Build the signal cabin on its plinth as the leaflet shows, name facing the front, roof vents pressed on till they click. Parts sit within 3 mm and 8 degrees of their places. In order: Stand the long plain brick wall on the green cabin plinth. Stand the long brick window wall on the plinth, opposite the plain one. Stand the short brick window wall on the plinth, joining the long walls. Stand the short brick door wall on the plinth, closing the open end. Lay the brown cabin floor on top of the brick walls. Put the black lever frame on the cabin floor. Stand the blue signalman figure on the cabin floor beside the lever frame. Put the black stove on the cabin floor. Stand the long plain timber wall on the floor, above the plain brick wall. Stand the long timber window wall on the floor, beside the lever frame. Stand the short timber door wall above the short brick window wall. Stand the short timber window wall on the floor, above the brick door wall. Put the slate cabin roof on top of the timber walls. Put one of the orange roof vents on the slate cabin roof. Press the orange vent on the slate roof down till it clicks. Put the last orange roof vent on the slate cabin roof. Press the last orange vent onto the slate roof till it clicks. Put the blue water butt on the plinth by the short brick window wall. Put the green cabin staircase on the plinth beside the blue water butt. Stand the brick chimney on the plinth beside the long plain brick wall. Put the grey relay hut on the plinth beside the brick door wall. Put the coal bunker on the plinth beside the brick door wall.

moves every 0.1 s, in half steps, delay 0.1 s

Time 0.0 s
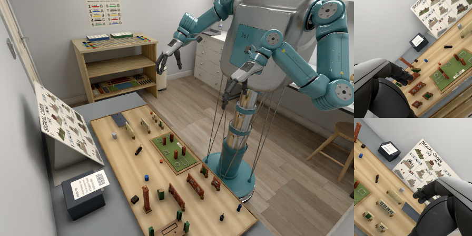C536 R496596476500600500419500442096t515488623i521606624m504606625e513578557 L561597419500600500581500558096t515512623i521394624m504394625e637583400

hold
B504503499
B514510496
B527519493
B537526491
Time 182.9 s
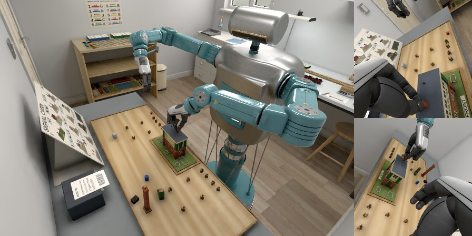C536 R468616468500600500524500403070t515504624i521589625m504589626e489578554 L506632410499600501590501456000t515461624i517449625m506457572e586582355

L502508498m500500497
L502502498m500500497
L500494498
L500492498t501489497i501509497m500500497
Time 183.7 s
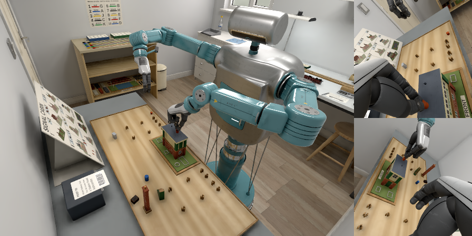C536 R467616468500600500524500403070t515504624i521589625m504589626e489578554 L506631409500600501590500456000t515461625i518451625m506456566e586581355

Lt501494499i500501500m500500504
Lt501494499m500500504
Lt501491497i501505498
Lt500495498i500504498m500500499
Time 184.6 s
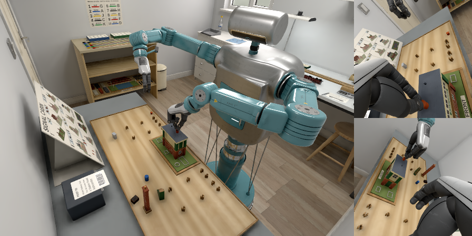C536 R467616468500600500524500403070t515504624i521589625m504589626e488578554 L506631409500600501590500456000t515460624i517447626m506456570e586581355

Lt500510500i498489500
hold
Li499497500
hold
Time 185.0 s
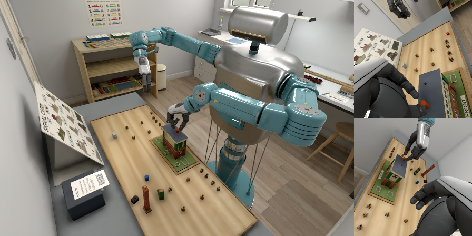C536 R467616468500600500524500403070t515504624i521589625m504589626e488578554 L506631409500600501590500456008t515470624i515437626m506456574e586581355

hold
L500506500e502492500
L500514500e500498500
L500518500
L500518500
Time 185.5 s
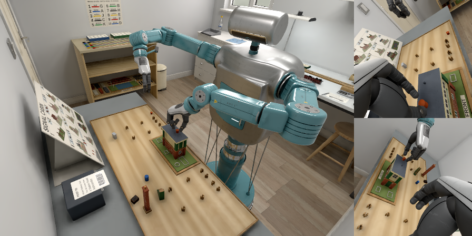C536 R467616468500600500524500403070t515504624i521589625m504589626e488578554 L506633409500600501590500456009t515470624i515437626m506456574e586581355

L500512500
hold
hold
Lt500498500i500503500
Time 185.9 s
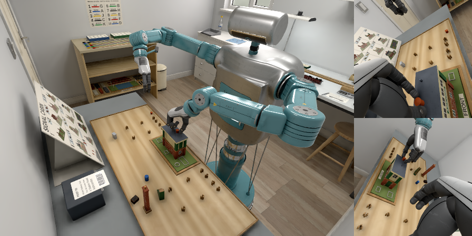C536 R467616468500600500524500403070t515504624i521589625m504589626e488578554 L506634409500600501590500456009t515470624i515437626m506456574e586582355

Lt500496500i500506500
Lt500496500i501506500
Lt500496500i501507499
Lt500501500i501508499
hold
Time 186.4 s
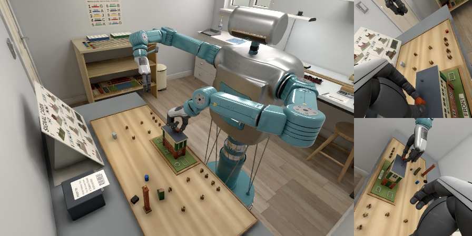C536 R467616468500600500524500403070t515504624i521589625m504589626e488578554 L506634409500600501590500456004t515468625i516442626m506456574e586582355

Lt500498499i501504499
Lt501492498i501504498m500500499
Lt501488497i501507497m500500497
Li501509497
Lt501493498i501506498m500500497
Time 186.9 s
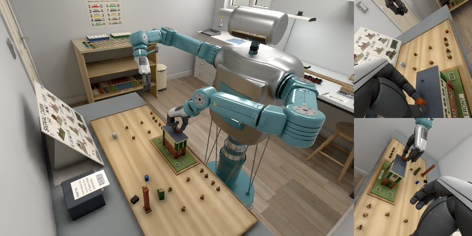C536 R467616468500600500524500403070t515504624i521589625m504589626e488578554 L506634409500600501590500456002t515467624i516444626m506456572e586582355

L500500500t501495499i501505499m500500497
L500498500m500500497
Li501505498m500500497
Lm500500497
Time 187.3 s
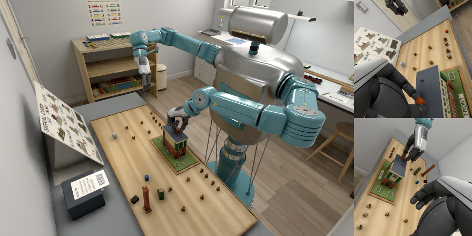C536 R467616468500600500524500403070t515504624i521589625m504589626e488578554 L506634409500600501590500456002t515467624i516444626m506456568e586582355

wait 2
L500500500
L500502500t500496499i500504499
Lt500499500i500501500
Lt500501500i500499500
Lt500501500i500498500
Lt500502500i500498500
Lt500503500i500497500
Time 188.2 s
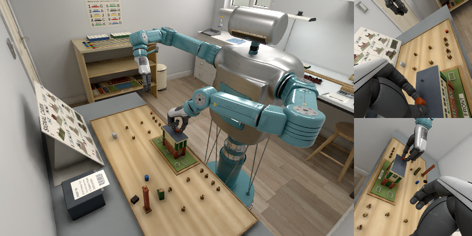C536 R467616468500600500524500403070t515504624i521589625m504589626e488578554 L506634409500600501590500456005t515469625i516443625m506456566e586582355

Lt500504500i499493500m500500501
Lt500502500i499492500m500500502
Lt500499500i498492500m500499504
Li499497500m500499504
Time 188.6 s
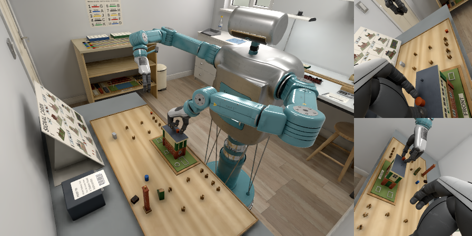C536 R467616468500600500524500403070t515504624i521589625m504589626e488578554 L506635409500600501590500456011t515472625i515435625m506456569e586582355

L500496500t500499500i500501500m500500502
L500484500i500502500m500500502
L500472500m500500502
L500468500
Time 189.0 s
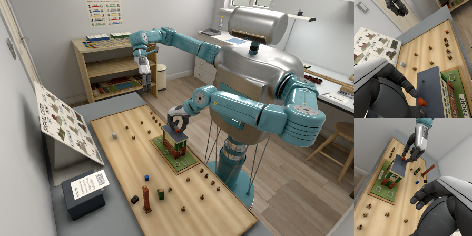C536 R467616468500600500524500403070t515504624i521589625m504589626e488578554 L506632409500600501590500456010t515471625i515436625m506456572e586581355

L500470500m500500502
L500482500
Lm500501501
Lm500501501
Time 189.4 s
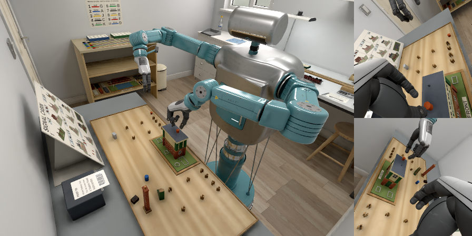C536 R467616468500600500524500403070t515504624i521589625m504589626e488578554 L506628409500600501590500456009t515471625i515436625m507457574e586579356

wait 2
Ri500501500m500499499
Rt500496500i498505500m500488497
Rt500491500i496511500m501465480
Rt500486499i495513499m502459462
Rt500488498i496511498m502470458
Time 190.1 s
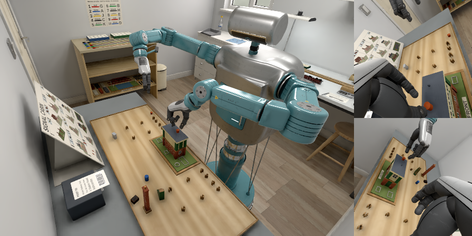C536 R467616468500600500524500403068t515495624i517600625m505555605e488578554 L506628409500600501590500456009t515471625i515436625m507457574e586579356

Rt501493499
hold
Rm500499494
Rm500500496
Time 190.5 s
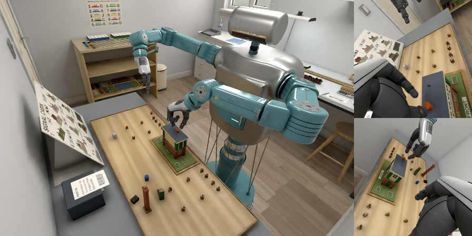C536 R467616468500600500524500403072t515488623i515606624m506543578e488578554 L506628409500600501590500456009t515471625i515436625m507457574e586579356

R500510504t500510501i500495501 L504498492t500504500i500496500
R499530514500504500500t500511501i500489502 L515494477500502500500
R497554526500508500500t500512500i500489501 L528490457500504500500
R496576538500510500500t500512500i500487500 L541486438500506500500
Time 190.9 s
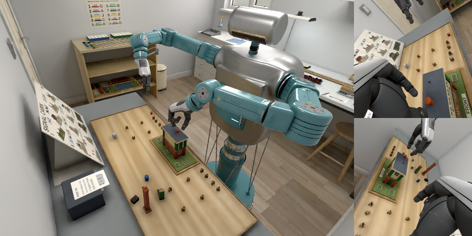C536 R467622471500600500521500402055t515499624i515596625m506543575e490580557 L509626405500600500589500455015t515474625i515432625m507457574e591580353

R496592546500512500500t500513500i500488500 L552482426500508500500e571500473
R496598550500514500500t500514500i500488500 L556480421500508500500
R496598548500514500500t500512500i500487500 L556480417498508500500
R496596546500514500500t500510500i500488500 L556484417500510498500
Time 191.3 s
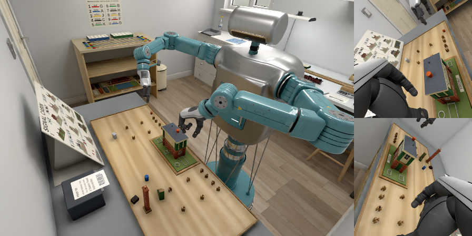C536 R466642481500600500512500401032t515515624i515580625m506543575e494588566 L520622388499600500586501450015t515475625i515432625m507457574e607581348

R496584536500510500500t500509500i500488500 L556484417500510498500
R499562524t500508500i500493500 L556482417500508498500
R499538512500502502500t500507500i500495500 L554480419498508498500
Rt500503500i500496500 L552482422498508500500e550502498
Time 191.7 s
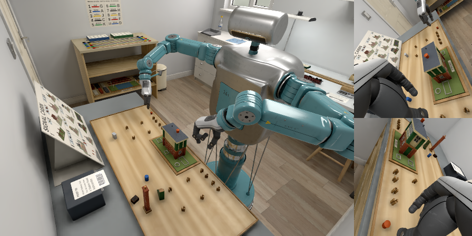C536 R466655486500600500507500400017t515525624i515569625m506543575e497592570 L532619371500600500583500444015t515475625i515432625m507457574e620584346

R500504502t500499500i500499500e498492498 L543486434500506500500e540498500
Rt500504499i500494499m500500499e498492496 L532490452500504498500
Rt500502500i500499500 L519492471
Rt500504499i500496499
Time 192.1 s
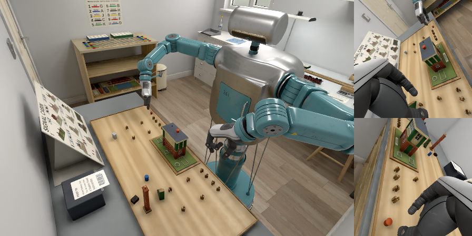C536 R466656486500600500507500400012t516527624i516565625m506543574e497591570 L540616360500600500581500441015t515475625i515432625m507457574e627583346

Rt500508498i501491498m500500497
Rt500499500i500501500m500500501 L498500500500502500500
Ri499504501m500500501 L500500500
hold
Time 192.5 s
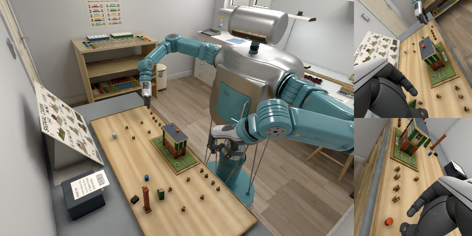C536 R465656486499600500507500400010t515529624i516564625m506543574e497591570 L540616360500600500580500441015t515475625i515432625m507457574e626583346

R500502500
R506512500
R514524501
R518534503
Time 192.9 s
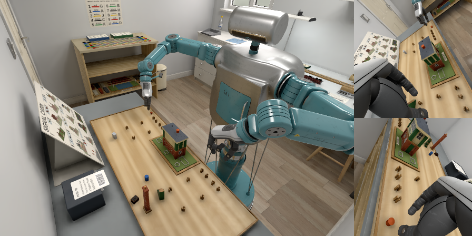C536 R467658486500600500507500400013t515527624i515566625m506543574e497592570 L540616360500600500580500441015t515475625i515432625m507457574e627583346

R516540503
R510538502
R504530500
R500516500
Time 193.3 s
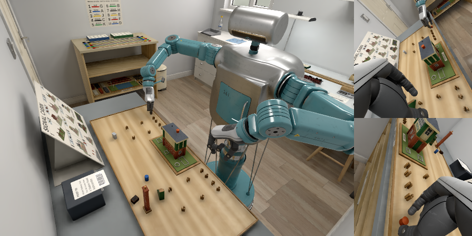C536 R469666487500600500507500400013t515527624i515566625m506543574e497593570 L540616360500600500580500441015t515475625i515432625m507457574e627583346

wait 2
R500500500t500502500i500497500
Rt499504500i500495500
Rt500504500
Rt500504500i501495500
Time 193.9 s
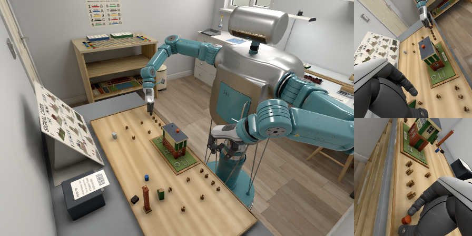C536 R469667487499600500507500400009t515530624i515563626m506543574e497594569 L540616360500600500580500441015t515475625i515432625m507457574e627583346

Rt500503500i501495500
Rt500503500i501495500
Rt500503500i500494500
Rt500502500i500497499
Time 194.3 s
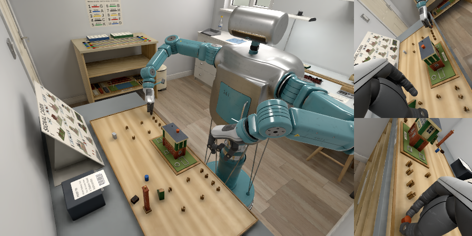C536 R469667487499600500507500400004t515532624i516558626m506543574e497594569 L540616360500600500580500441015t515475625i515432625m507457574e627583346

Rt501506498i501493497m500500498
Rt501510497i502490496m500500497
Ri502491497m500500497
Rt500511497i501491497m500500497
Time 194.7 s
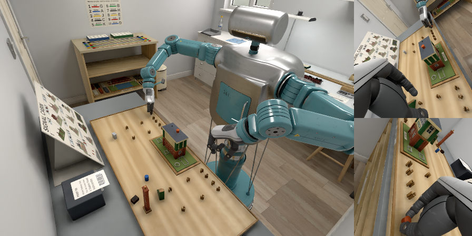C536 R469667487499600500507500400002t516533624i516556625m506543572e497594569 L540616360500600500580500441015t515475625i515432625m507457574e626583346

Rm500500497
Rm500500497
hold
Rm500500497
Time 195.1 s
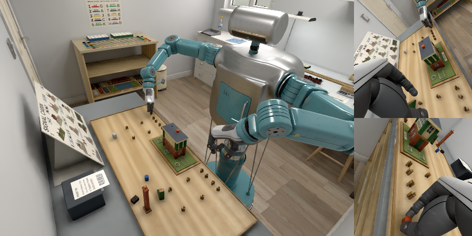C536 R469667487499600500507500400002t515534624i516557625m506544568e497594569 L540616360500600500580500441015t515475625i515432625m507457574e627583346

R502492496
R504474490
R511458471t502510497i502490497m500500497
R525448445
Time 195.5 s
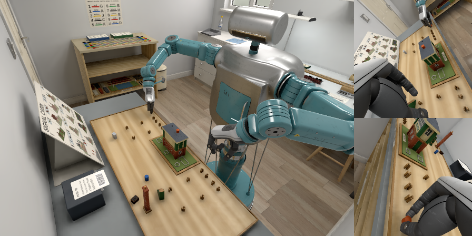C536 R470662484499600500506500400002t515534624i516557625m506544566e496593569 L540616360500600500580500441015t515475625i515432625m507457574e626583346

R534448426e470476458
R538450416m500501498
R540452412
R542452412
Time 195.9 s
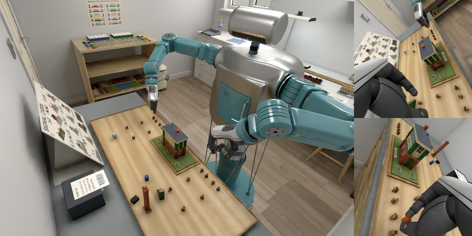C536 R478651467499600500507500400002t516534624i517557626m506545563e490588559 L540616360500600500580500441015t515475625i515432625m507457574e626584346

R540454412
R540454412e472464425
R540454412
R540454412
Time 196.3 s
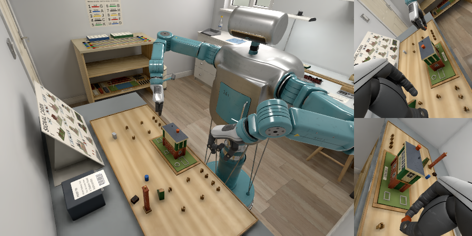C536 R486641449499600500507500400002t516534624i517557626m506545562e484581543 L540616360500600500580500441015t515475625i515432625m507457574e626584346

R540456412
R540454412e492466414
R540458412e498464410
R540464414e504470410
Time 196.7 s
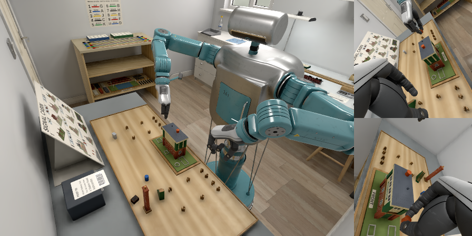C536 R495632430500600500507500400002t516534624i517557626m506545562e482574525 L540616360500600500580500441015t515475625i515432625m507457574e626584346

R534480428e506484422
R522502451e505496448
R511512475
R504508490
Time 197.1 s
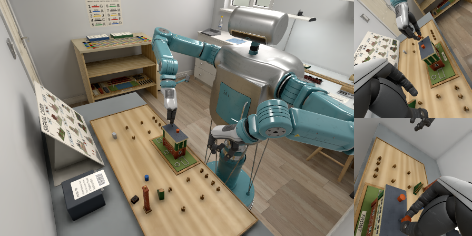C536 R500631419500600500507500400002t516534624i517557626m506545562e483572513 L540616360500600500580500441015t515475625i515432625m507457574e626584346

hold
hold
hold
R500504500496500498500
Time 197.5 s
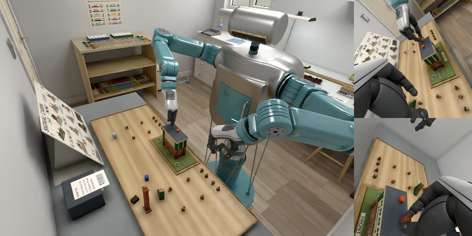C536 R500631419500600500507500400002t516534624i517557626m506545562e483572513 L540616360500600500580500441015t515475625i515432625m507457574e626584346

R500506500494500498500
R500508500494500498500
R500508500
R500510500
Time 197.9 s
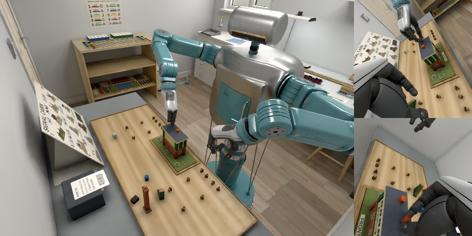C536 R500633418501600496506496400002t516534624i517557626m506545562e482574514 L540616360500600500580500441015t515475625i515432625m507457574e626584346

R500510500
hold
hold
hold
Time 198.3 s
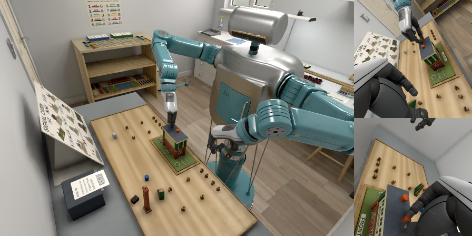C536 R500634418501600496507496400002t516534624i517557626m506545562e482575514 L540616360500600500580500441015t515475625i515432625m507457574e626584346

Rt500505499i500495498
Rt501500500i500499500
Rt500499500i500501500
Rt500499500i500502500
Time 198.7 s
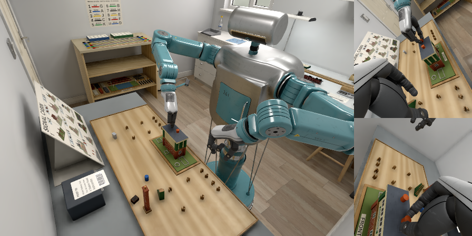C536 R500634418501600496507496400004t516532624i516558626m506545562e482574514 L540616360500600500580500441015t515475625i515432625m507457574e626584346

Rt500498500i500502500
Rt500497500i500503500
hold
Ri499504500m500499504
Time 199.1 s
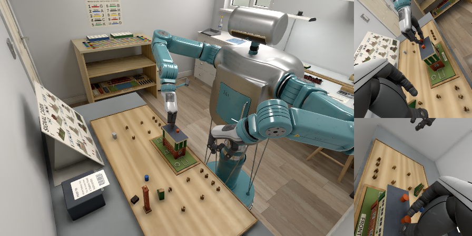C536 R500634418501600496507496400008t516530624i516561626m506545562e482574514 L540616360500600500580500441015t515475625i515432625m507457574e626584346

Rt499501500
Rm500499508
R500496500
R500488500502500500500
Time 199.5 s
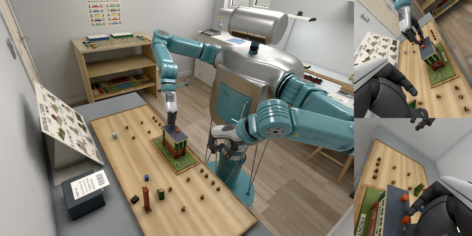C536 R500634418501600496507496400008t515530624i515564626m507543570e482574514 L540616360500600500580500441015t515475625i515432625m507457574e626584346

R500482500504500500500m500501503
R502484498506500502500m500500502
R502488500m500500502
R500494500502500500500m500500502
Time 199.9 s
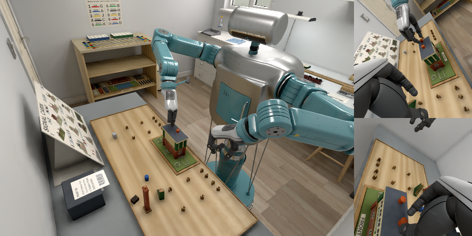C536 R501631418500600499506499400008t515531624i515564626m507543573e483572513 L540616360500600500580500441015t515475625i515432625m507457574e626584346

hold
hold
Rt500505500i500493499
hold
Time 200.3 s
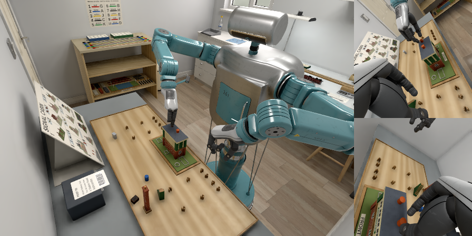C536 R500630418500600500506500400007t515531624i515562626m507544574e483572513 L540616360500600500580500441015t515475625i515432625m507457574e626584346

Ri501494500
Rt500504500i501495500
Rt500504500i501495500
Rt500504500i501494500
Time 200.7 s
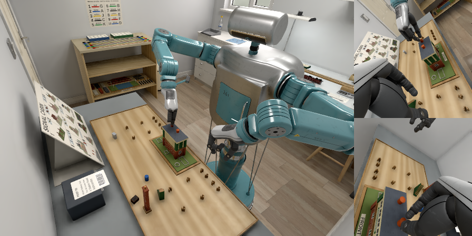C536 R500630418500600500507500400000t515537624i517555626m507544574e483572513 L540616360500600500580500441015t515475625i515432625m507457574e626584346

Rt500504500i500496500
Rt500504500
R500504500t500502499i500497499
R500512500t500507498i501492498m500500499
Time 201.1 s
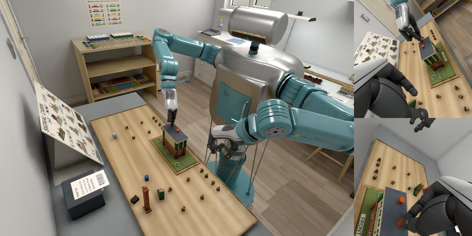C536 R500631418500600500507500400000t515540625i517552626m507544574e483572513 L540616360500600500580500441015t515475625i515432625m507457574e626584346

R500518500t500505498i501494498m500500497
R500520500t501507498i501494498
R500522502t501511497i502490497m500500497
R500522502t501510497m500500497
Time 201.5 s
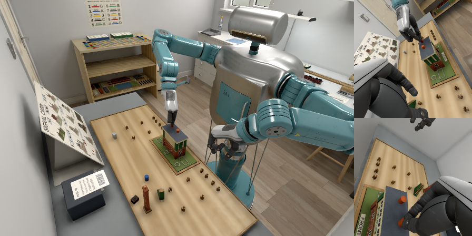C536 R501632418500600499506499400000t515540624i517550625m507544571e482573512 L540616360500600500580500441015t515475625i515432625m507457574e626584346

R500516502t501508498i501493498m500500497
R500508502t500505499i499499500
R500502502t501507498i500497499m500500501
R500496502t501512497i501491497m499500500e502488498
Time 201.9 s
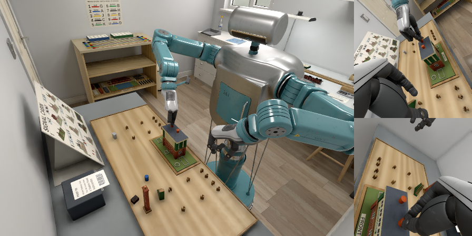C536 R501632418500600499507499400000t515540625i517551625m507544569e482573512 L540616360500600500580500441015t515475625i515432625m507457574e626584346

R500494500t501511497i501491497m500500498e504490498
R500494500t501510497i501492497m500500497
Rt501508498i501494498
Rt501504499i500498500m500500501
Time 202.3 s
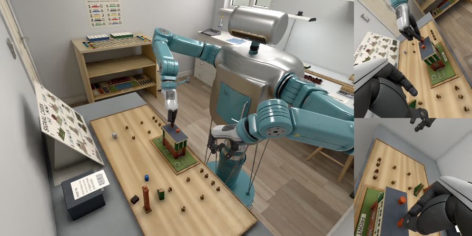C536 R501631418500600500507500400000t514540625i517550625m506544566e483572512 L540616360500600500580500441015t515475625i515432625m507457574e626584346

Rt501502499i500501500m500500504
Rt501510497i501493498m500500505
Rt501513496i502487496m500500499
Rt502511496i502489496m500500498
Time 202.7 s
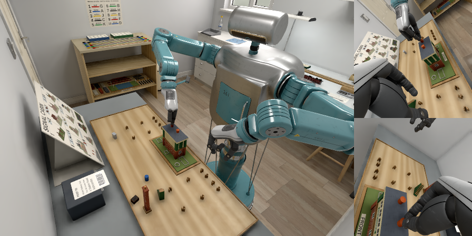C536 R501631418500600500507500400000t514542625i516552626m506544570e483572513 L540616360500600500580500441015t515475625i515432625m507457574e626584346

Rt501502498i500497498m500500501
Rt501493499i499509500m500500505
Rt501490499i499515501m500500506
Ri499513500
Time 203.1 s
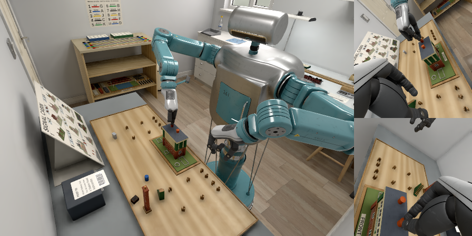C536 R500631418500600500507500400000t515536624i516556625m506544573e483572513 L540616360500600500580500441015t515475625i515432625m507457574e626584346

hold
Ri499503500
hold
R500504500
R500510500
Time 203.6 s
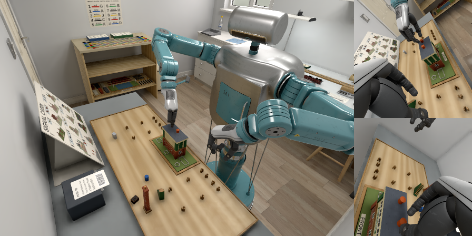C536 R500631418500600500507500400009t515530624i515564626m506544575e483572513 L540616360500600500580500441015t515475625i515432625m507457574e626584346

R500516500
R500518500
R500514500
R500508500
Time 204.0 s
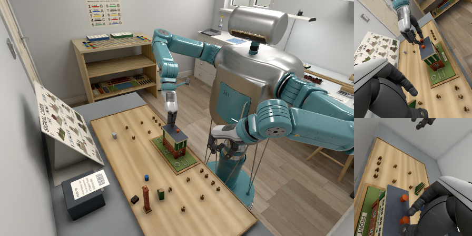C536 R500634418500600500506500400009t515530624i515564626m506544575e482574512 L540616360500600500580500441015t515475625i515432625m507457574e626584346

hold
hold
Rt500504500i501495500
hold
